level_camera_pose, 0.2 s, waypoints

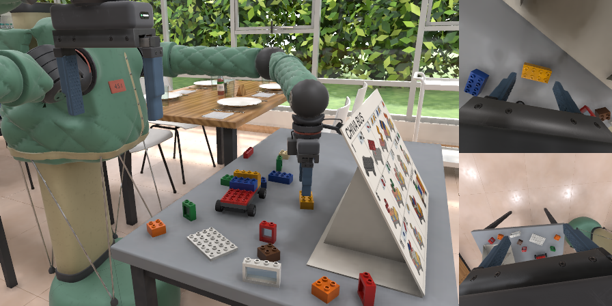R -148 89 449, 0 100 0, -95 0 33, 107. L 176 360 812, 0 100 0, -11 0 -99, 75. Base. Camera 1154, -1 32 95, 100 2 0
R463522362500600500405500533107 L544590453500600500489500401075 B500500500

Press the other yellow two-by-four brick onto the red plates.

L545591453500600500487500401075
